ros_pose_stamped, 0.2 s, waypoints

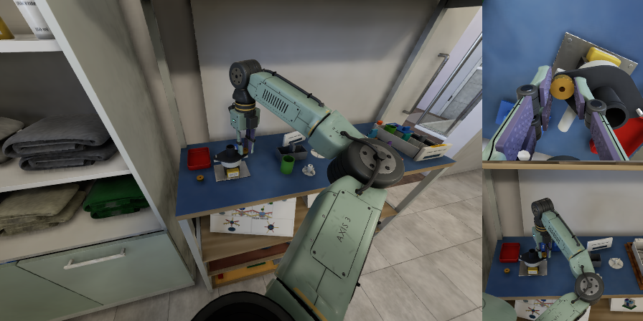R 746 3 104, 0 0 -100, -60 80 0, 24. Camera 242 2 451, 78 2 -63, 3 -100 0
pose: {position: {x: 0.7460, y: 0.0029, z: 0.1040}, orientation: {x: 0.317, y: -0.948, z: 0.001, w: 0.002}}
gripper: {position: 0.0236}

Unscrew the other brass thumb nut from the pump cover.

pose: {position: {x: 0.7460, y: 0.0028, z: 0.1040}, orientation: {x: 0.309, y: -0.951, z: 0.001, w: 0.002}}
gripper: {position: 0.0323}
